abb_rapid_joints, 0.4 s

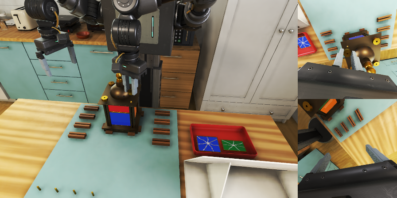R joints 131 32 -116 118 -72 29 101, 459 -231 272, 0 0 -100, 95 -31 0, 110. L joints 120 8 -111 98 -69 27 159, 505 63 232, 1 0 -100, -36 -93 0, 24. Torso joints 780. Base. Camera 1005 224 610, -77 -14 -63, -19 98 1
T_ROB_R: MoveAbsJ [131.5,32.0,-116.0,118.1,-71.7,29.2,101.0], vmax, fine, tool0;
T_ROB_R: g_MoveTo 109.6;
T_ROB_L: MoveAbsJ [120.4,7.5,-110.7,98.1,-69.3,27.2,159.1], vmax, fine, tool0;
T_ROB_L: g_MoveTo 23.7;
Set_torso [780.2];
Set_base [0.0,0.0,0.0];

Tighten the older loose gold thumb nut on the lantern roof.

T_ROB_R: MoveAbsJ [131.4,31.9,-116.0,118.0,-71.7,29.2,101.0], vmax, fine, tool0;
T_ROB_R: g_MoveTo 110.0;
T_ROB_L: MoveAbsJ [118.7,7.3,-111.1,98.2,-68.7,25.4,159.4], vmax, fine, tool0;
T_ROB_L: g_MoveTo 0.0;
